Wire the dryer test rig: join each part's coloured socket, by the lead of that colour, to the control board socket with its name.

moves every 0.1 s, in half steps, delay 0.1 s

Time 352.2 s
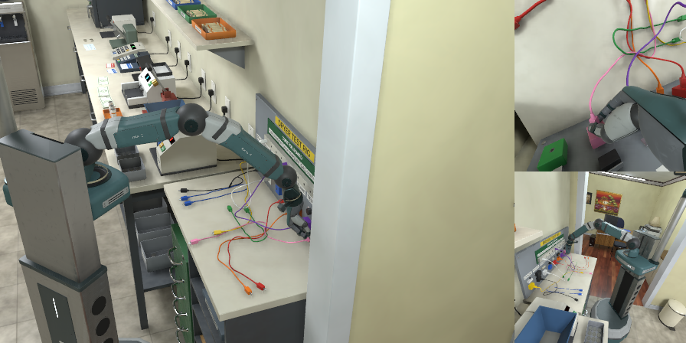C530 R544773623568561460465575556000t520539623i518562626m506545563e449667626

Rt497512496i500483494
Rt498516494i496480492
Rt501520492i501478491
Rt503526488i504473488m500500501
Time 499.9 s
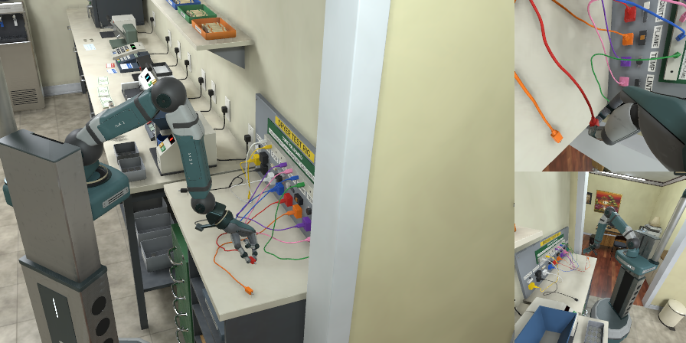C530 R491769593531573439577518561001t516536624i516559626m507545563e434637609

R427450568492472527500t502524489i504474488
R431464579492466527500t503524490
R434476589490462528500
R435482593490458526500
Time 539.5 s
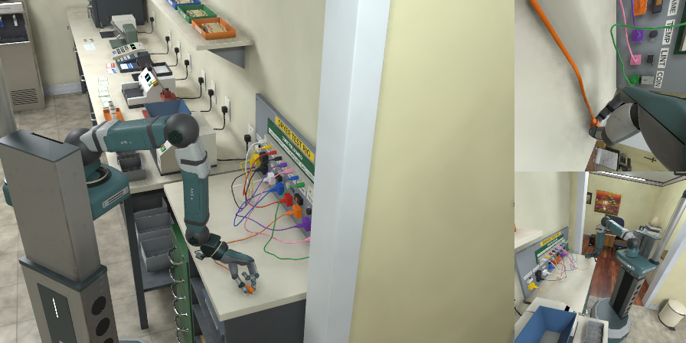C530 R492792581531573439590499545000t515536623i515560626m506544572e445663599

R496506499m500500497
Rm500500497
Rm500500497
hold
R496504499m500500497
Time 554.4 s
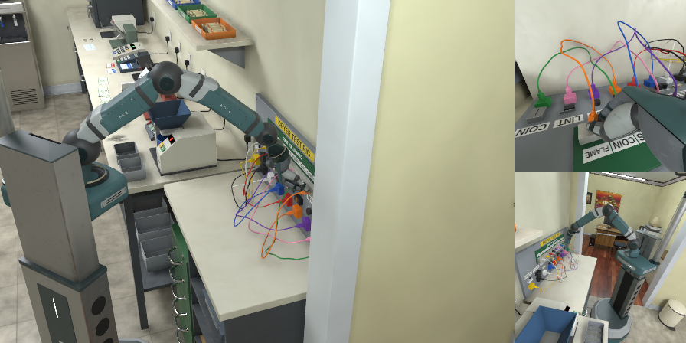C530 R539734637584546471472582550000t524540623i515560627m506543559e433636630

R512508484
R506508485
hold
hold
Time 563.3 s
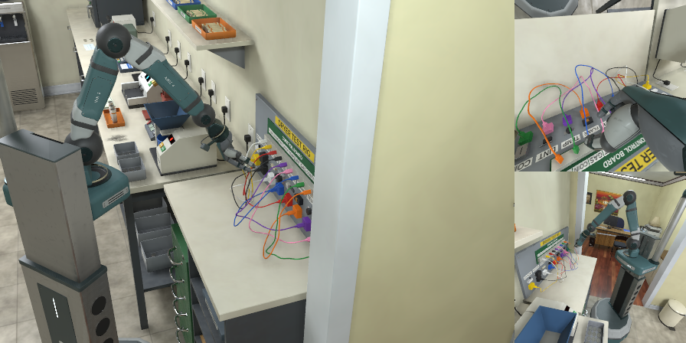C530 R491720649583547471482572566024t515520625i516574625m506544575e397608630

hold
hold
hold
hold
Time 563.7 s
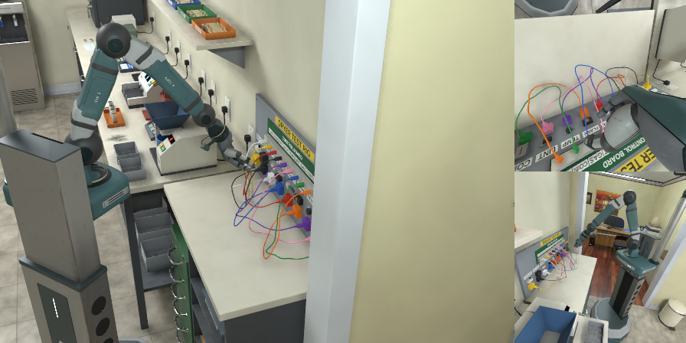C530 R491720650583547471482572566024t515520625i516574625m506544575e397608630

hold
hold
hold
hold
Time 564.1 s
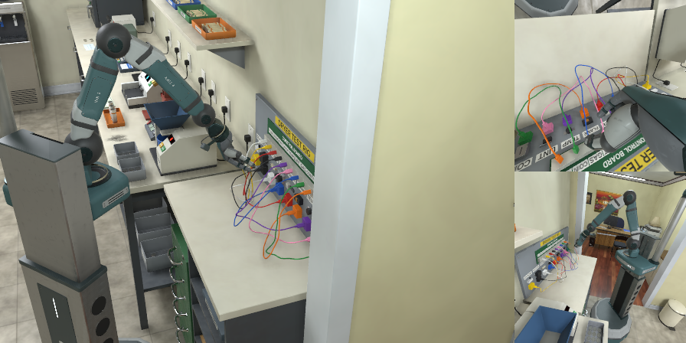C530 R491720650583547471482572566024t515520625i516574625m506544575e397608630

done
